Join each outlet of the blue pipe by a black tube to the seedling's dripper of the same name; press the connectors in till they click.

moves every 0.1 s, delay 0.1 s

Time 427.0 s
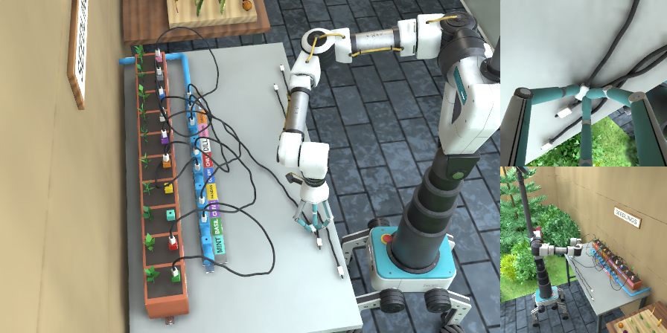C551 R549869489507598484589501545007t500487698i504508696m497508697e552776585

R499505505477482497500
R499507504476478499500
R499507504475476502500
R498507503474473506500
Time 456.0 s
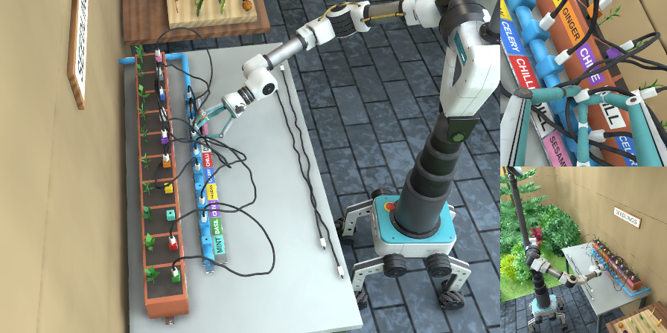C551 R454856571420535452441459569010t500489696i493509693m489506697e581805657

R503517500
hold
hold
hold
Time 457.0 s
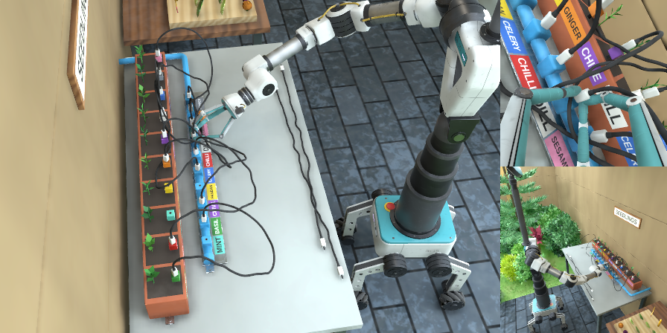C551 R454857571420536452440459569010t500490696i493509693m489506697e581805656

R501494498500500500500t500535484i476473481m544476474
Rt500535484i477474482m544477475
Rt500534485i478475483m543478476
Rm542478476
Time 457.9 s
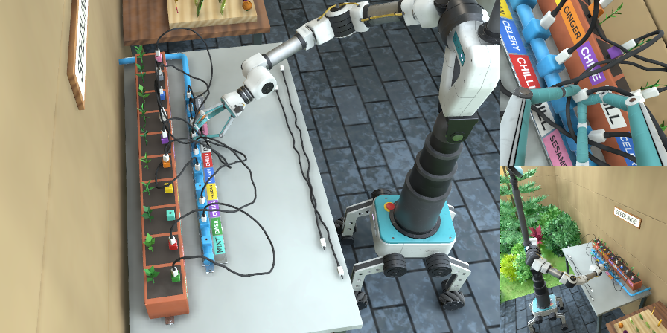C551 R454856571421538452440459569011t500487697i493507693m488504698e581805657

Rt500489502i526505506m491508502
Rt500490501i522506505m489509502
Rt500492501i514503502m490507501
Ri510501501m492506501
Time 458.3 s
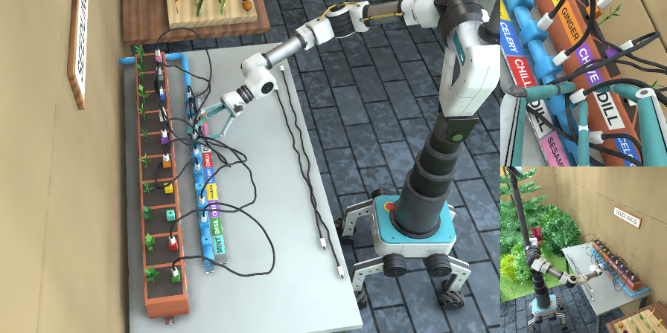C551 R453856571420537452440459569031t500478699i519513699m482511699e581805657

R503500498499500499500
R503500499494503496500t500498501i499498499m499501500
R503499500488506493500t500509498i483491495m513491496
R504499500483508490500t500522493i469483489m527483489
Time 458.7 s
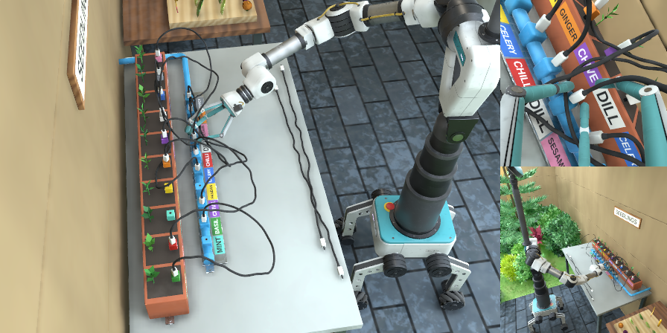C551 R453855571420537452440464572035t500477699i523512699m482513699e581805657

R504498500482508490500t500526490i466482485m530480485
R506496500487506493500t500515496i483491494m516489494
R510494502t500506499i494498499m503494500
R516489505t500498502i504503503m492499504
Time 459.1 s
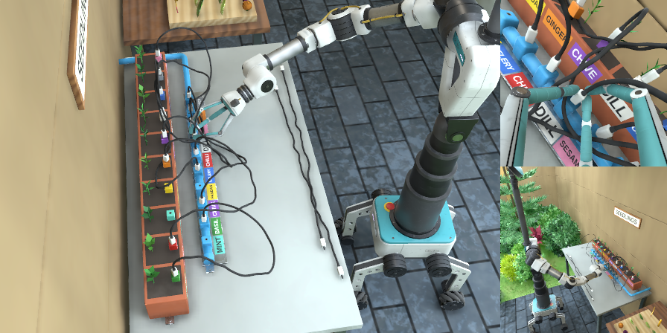C551 R454855572420537452444483581008t500486696i509504695m497508694e583809656

R521485509500500500500t500496502i506504503m490500503
R527482513501500498500i506503502m491500502
R531479516502500496500t500497501i504502501m494501501
R536477518505500493500i503502501m495502501
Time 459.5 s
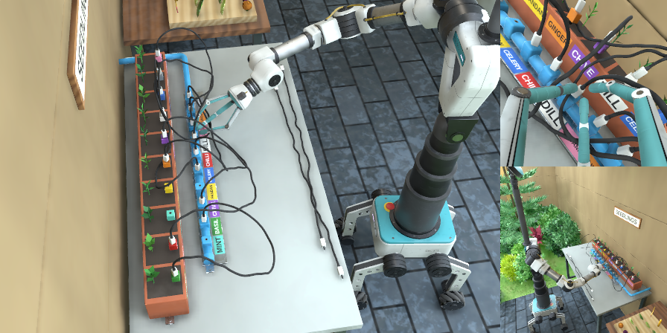C551 R459852575421538453444485582019t500483699i514508699m488508699e589811662

R539476521507500490500t500498500i502501500
R540472522508499487500t500499500m497502501
R540468522508499485500i501500500
R539462520509499484500m499500500
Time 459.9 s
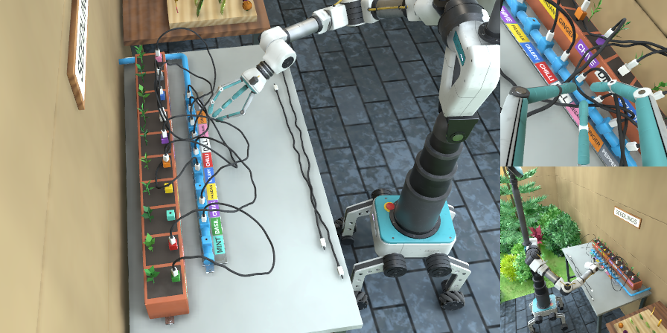C551 R474843584426551456442486580027t500480699i517510699m483510700e595807673

R538458519510500484500m500500499
R535456518510500484500
R532458517509500485500
R526466514507500488500
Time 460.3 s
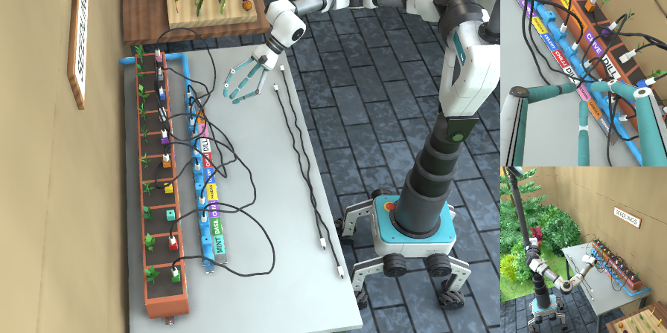C551 R488830592437569463440488579027t500480699i517510700m483510699e595795681

R519475509505500491500
R511486504
R505493501501499497500
hold
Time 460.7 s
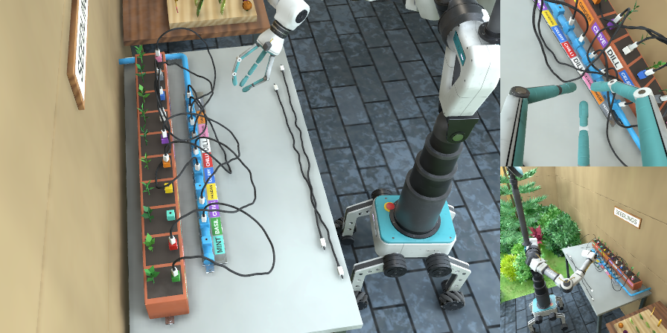C551 R494823596444576467439489578027t500480699i517510700m482510699e593787683

hold
hold
hold
hold
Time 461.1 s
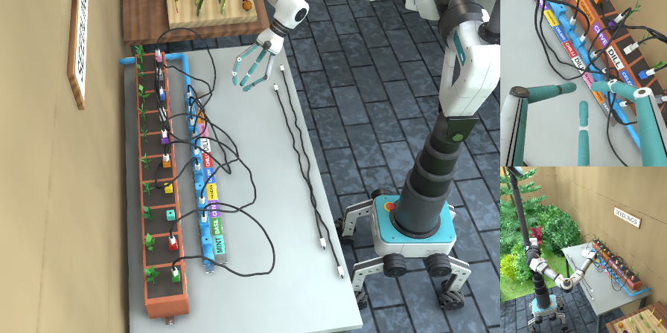C551 R494822596446577467438490578027t500480699i517510700m482510699e593787683

R500500498
hold
hold
hold
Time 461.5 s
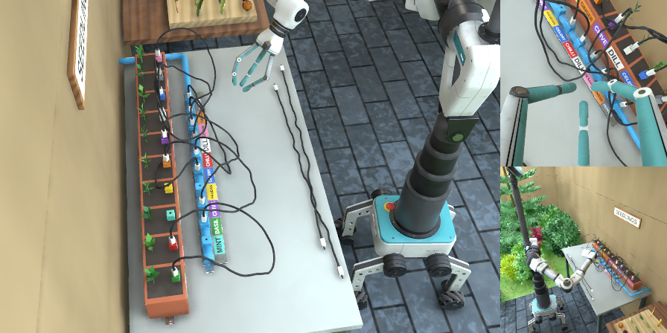C551 R494822596446577467438490578027t500480699i517510700m482510699e593787683

hold
hold
B500502500
B500510500
B500522500
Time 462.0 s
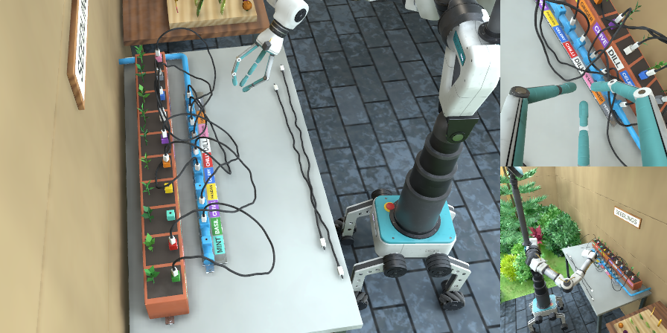C551 R494823595446577467438490578027t500480699i517510700m482510699e592787683

B501533500
R501498492 B501543500
B501552500
B501558501
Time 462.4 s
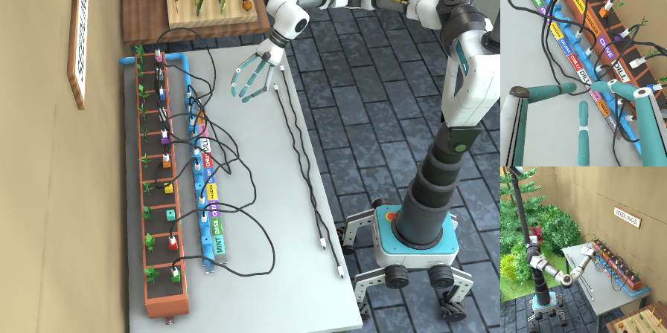C551 R494823580446577466438490578027t500480699i517510700m482510699e591787669

B501562501
B501565500
B501567500
B501567501
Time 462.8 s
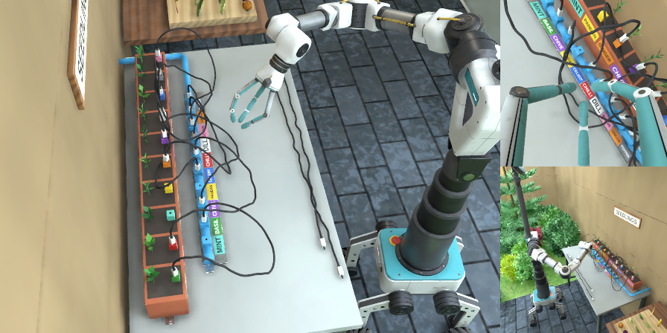C551 R493822555446577467438490578027t500480699i517510700m482510699e591787642

B501565501
B501561500
B501556500
B500549501
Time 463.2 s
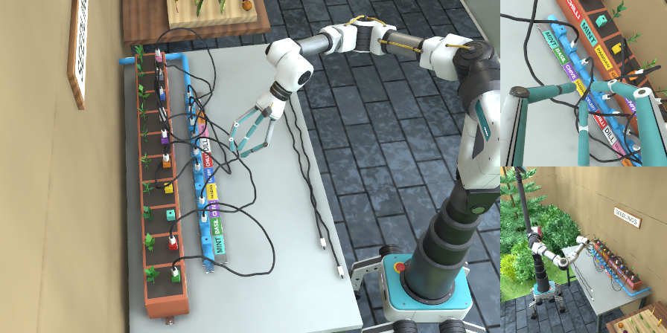C551 R493822524446577467438490578027t500480699i517510700m482510699e591787615

B500540501
B500530500
B501520500
B500510500
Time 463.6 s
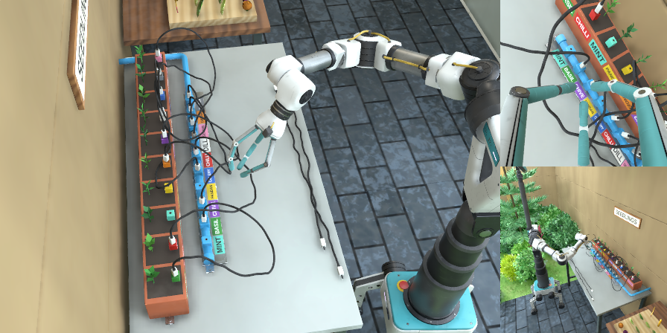C551 R493822509446577467438490578027t500480699i517510700m482510699e591787598

hold
hold
hold
hold
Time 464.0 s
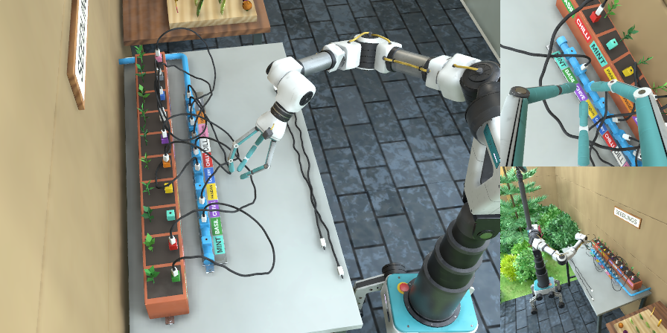C551 R493822507446577467438490578027t500480699i517510700m482510699e592787595

hold
hold
hold
hold
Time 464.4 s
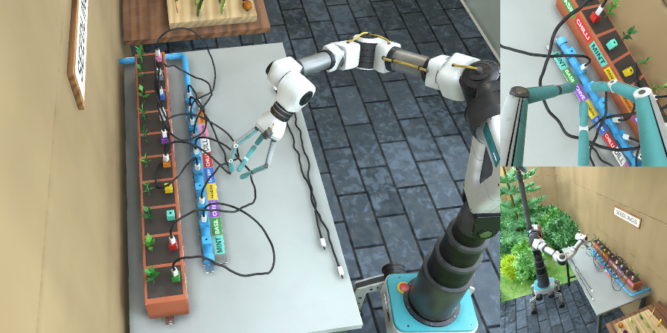C551 R493822507446577466438490578027t500480699i517510700m482510699e591787595

R501499499
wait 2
R504495497499502498500
R508491495497504496500
R514483492493508492500
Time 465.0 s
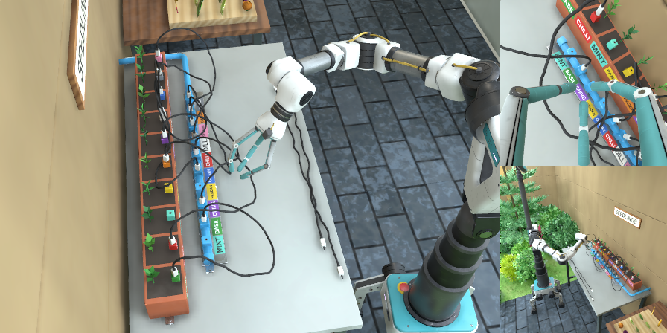C551 R493822507446578467439491578027t500480699i517510700m482510699e591787594

R520478489491511489500
R526474486488515485500
R530475483487517482500
R531479482487519481500
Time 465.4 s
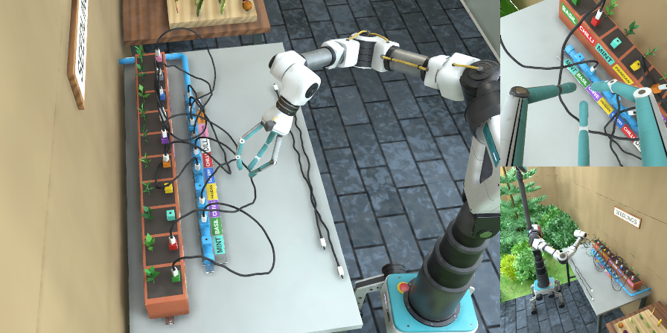C551 R501815503453581465451509587027t500480699i517510700m482510699e589785593

R532485481488520480500
R532492481490521480500
R532496481491522479500
R532498481493523480500
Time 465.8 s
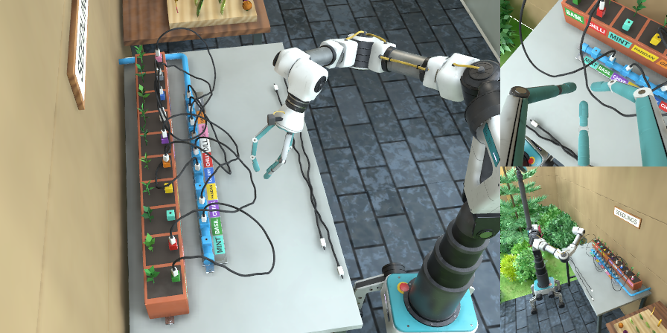C551 R512810497464586463478531593027t500480699i517510700m482510699e586784590

R532499481494524480500
R532501481496524481500
R532504481497525481500
R533507480499525482500
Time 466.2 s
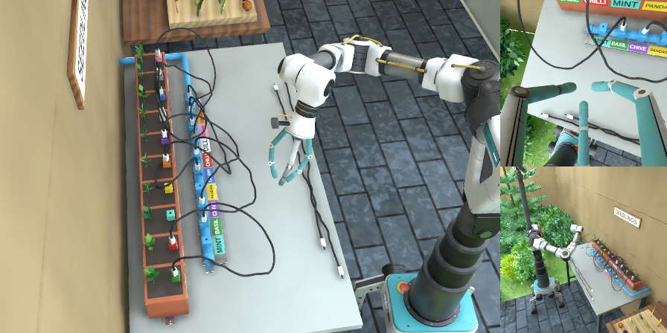C551 R524811491475590466514538591027t500480699i517510700m482510699e581784586

R532511480501526483500
R532515480502527484500
R531519480503527485500e489502483
R531524481504528486500e490498485
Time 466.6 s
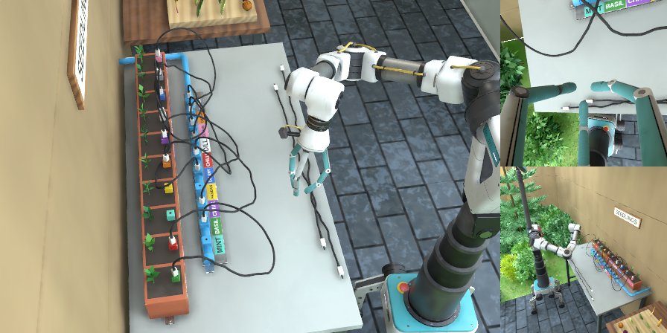C551 R536815484484595473549531581027t500480699i517510700m482510699e577784579

R531526480505528487500e490499484
R531529481506529488500e489495483
R531530480507529489500e488497480
R530532481507529491500e488493480
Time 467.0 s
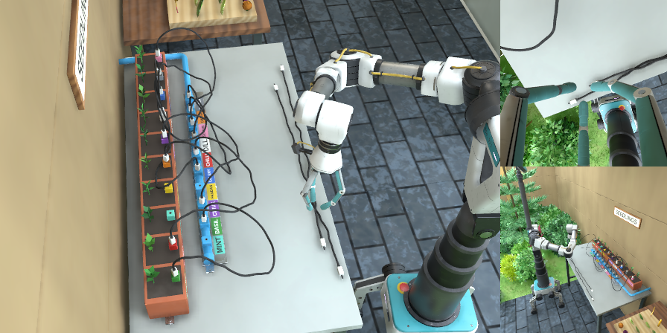C551 R547825479492598484578517560027t500480699i517510700m482510699e573784572

R528534483508528492500e489498478
R523539486508526493500
R518544489507523494500
R511546492506517496500
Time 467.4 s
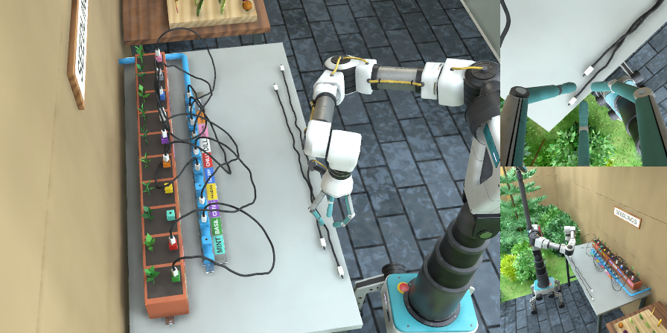C551 R556836474497600494593505536027t500480699i517510700m482510699e568783564

R507543495504512498500
R503533498
R502523499501503500500
R501512499
